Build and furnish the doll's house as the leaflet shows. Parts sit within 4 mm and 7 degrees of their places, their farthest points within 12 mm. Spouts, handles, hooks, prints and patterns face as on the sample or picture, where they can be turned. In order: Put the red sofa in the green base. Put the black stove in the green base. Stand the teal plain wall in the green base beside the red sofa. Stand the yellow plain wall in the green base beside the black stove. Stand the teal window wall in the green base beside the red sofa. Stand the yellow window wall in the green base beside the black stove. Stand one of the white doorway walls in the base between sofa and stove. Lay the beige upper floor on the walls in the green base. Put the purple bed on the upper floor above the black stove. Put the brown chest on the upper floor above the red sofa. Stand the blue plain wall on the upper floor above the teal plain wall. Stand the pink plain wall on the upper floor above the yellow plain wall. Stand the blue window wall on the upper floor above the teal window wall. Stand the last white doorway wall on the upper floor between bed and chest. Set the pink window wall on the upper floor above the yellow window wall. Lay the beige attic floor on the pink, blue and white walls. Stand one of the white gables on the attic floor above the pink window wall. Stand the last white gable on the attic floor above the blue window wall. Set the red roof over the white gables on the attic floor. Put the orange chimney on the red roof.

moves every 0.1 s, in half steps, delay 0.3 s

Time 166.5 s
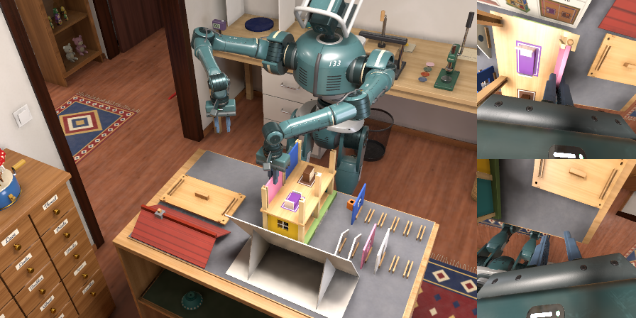C541 R466788627500600500400500500030e449727699 L512804566500600499414501550005e584740586

hold
hold
L500494500
L500482500
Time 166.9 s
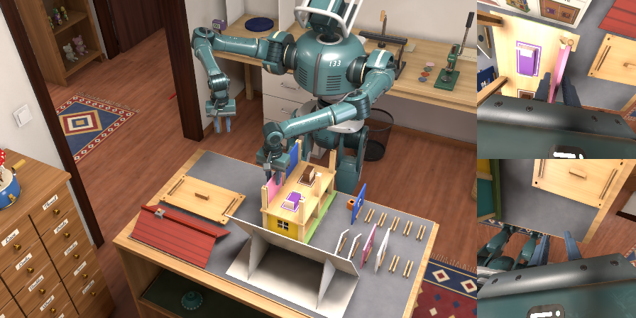C541 R466788626500600500400500500030e449727699 L512804566500600499414501550024e584740586

L500462500
L501444502
L514438502
L540446503
L568458504
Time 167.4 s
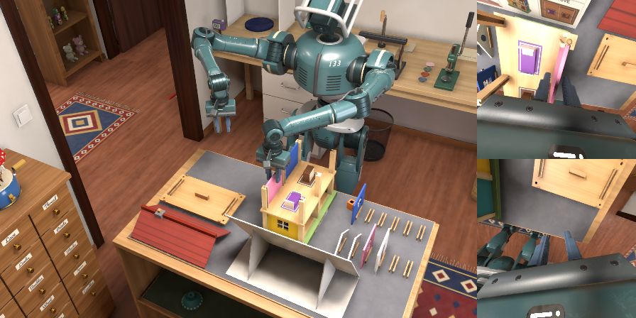C541 R466788626500600500400500500030e449727699 L512800566500600499414501550024e584738587

L589472506
L600484508
L605492507
L604504505
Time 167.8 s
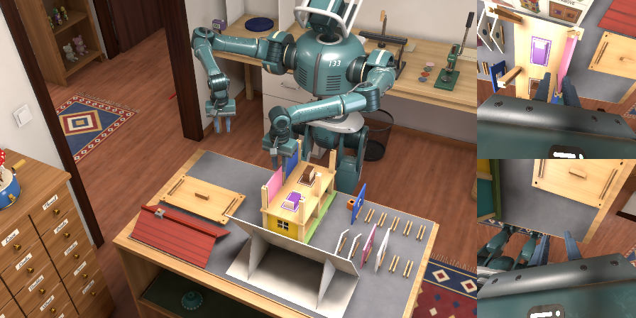C541 R466788627500600500400500500030e449727699 L520788566500600499414501550024e594730584

L604518505e600500493
L602532506e599506499
L598542507
L591550505
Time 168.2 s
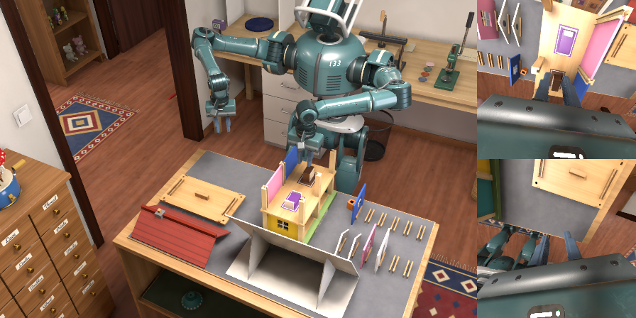C541 R466788627500600500400500500030e449727699 L542786568500600499414500550024e617727579

L586556506
L584564505
L581568505
L576570505
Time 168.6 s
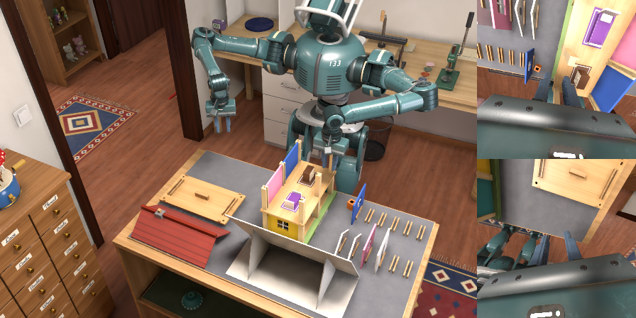C541 R466788627500600500400500500030e449727699 L564795569500600499414500550024e638730580

L572572506
L562570503e547526520
L547564503
L527550500
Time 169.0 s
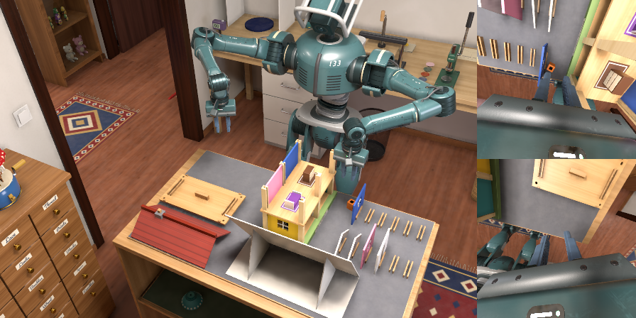C541 R466788626500600500400500500030e449727699 L581809570500600499414500551024e654738583

L512538499
L503524500
hold
hold
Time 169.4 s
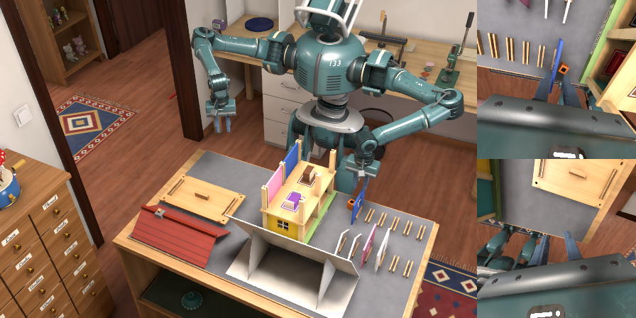C541 R466788627500600500400500500030e449727699 L592823571500600500414500551024e662744587

L500500500500498500500
hold
hold
L500512500
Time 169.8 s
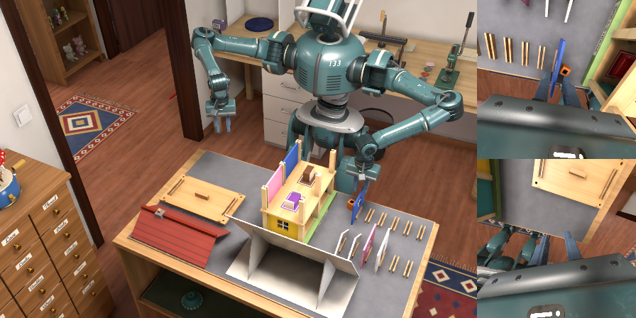C541 R466788626500600500400500500030e449727699 L592826571500600499414500551024e662745586

L499528498
L499544498
L500550497
L502540499
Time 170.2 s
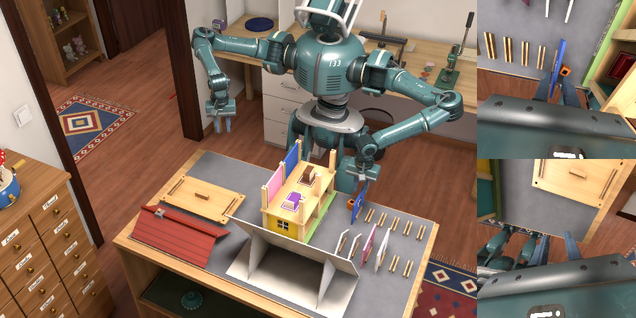C541 R466788627500600500400500500030e449727699 L592827571500600499413500550024e661745586

L500526500
L500512500
hold
L500500500
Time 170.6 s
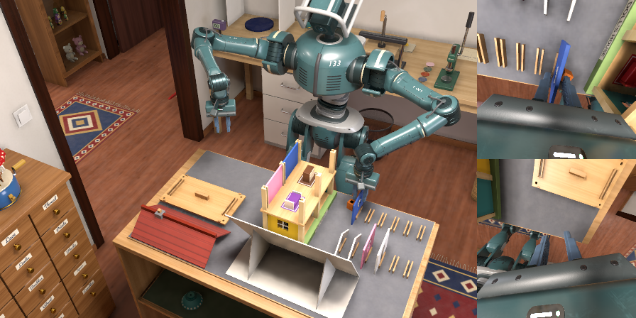C541 R466788626500600500400500500030e449727699 L592836571500600500413500550024e659748585

L500500500500500500476
hold
hold
hold
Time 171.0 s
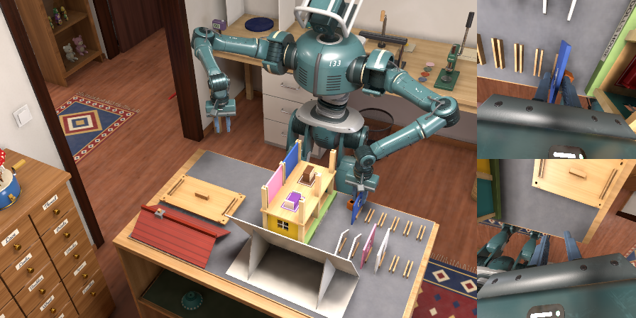C541 R466788626500600500400500500030e449727699 L592838571500600500413500550024e659749584

hold
hold
L500492500
L500480500
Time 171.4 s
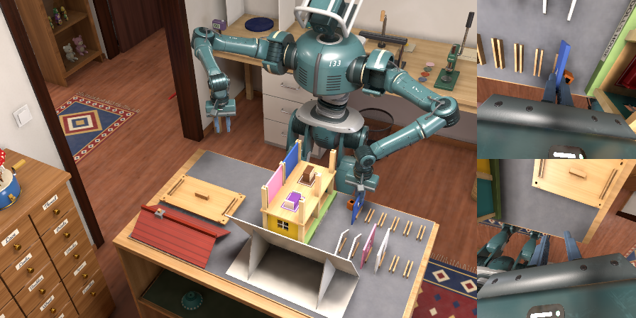C541 R466788626500600500400500500030e449727699 L592838571500600500413500550005e659749584

L498462501e509482506
L497442502500502500500e510474507
L494426502499512498500
L487416502500524500500
L480418503502534499500
